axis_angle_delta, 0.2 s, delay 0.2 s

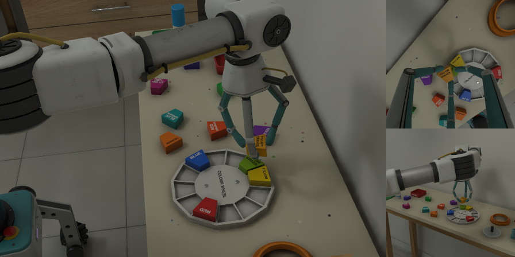R 690 -361 852, 12 -4 -99, -98 -17 -11, 36, tips 0 -27 199, 17 10 198, -23 15 200. Camera 458 -1030 1513, 13 75 -65, 97 -22 -6

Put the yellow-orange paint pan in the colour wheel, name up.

position: -2.3 -7.7 -1.8; rotation: -0.09 -0.16 -0.98 16.5; gripper: 2.1; thumb: 0.0 0.4 0.0; index: 0.0 0.0 0.0; middle: 0.4 -0.6 -0.1
